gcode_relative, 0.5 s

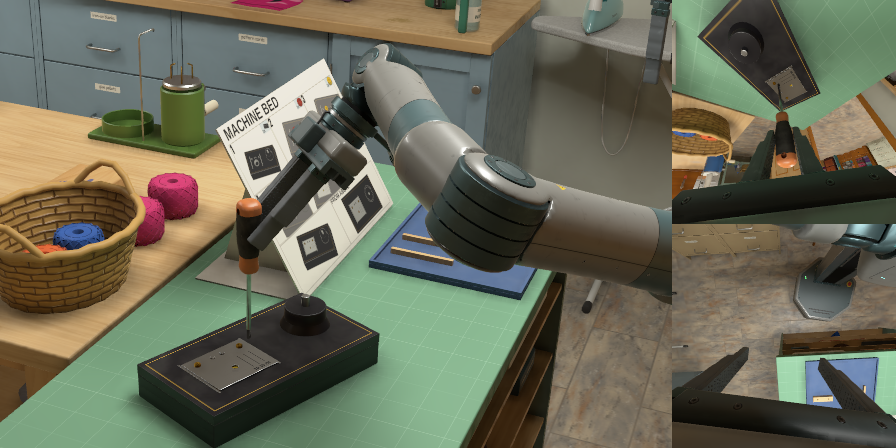R 364 -337 295, 0 0 -100, 0 100 0, 128. L 597 527 230, 39 54 -74, -81 58 0, 33. Base. Camera -193 1541 843, 50 -76 -42, -83 -56 3

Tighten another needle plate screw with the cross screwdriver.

T1 G91 G1 X-0.2 Y0.5 Z0.2
T2 G91 G1 X6.3 Y0.2 Z-4.6 A-0.1 B0.1 C-0.5 S0.3
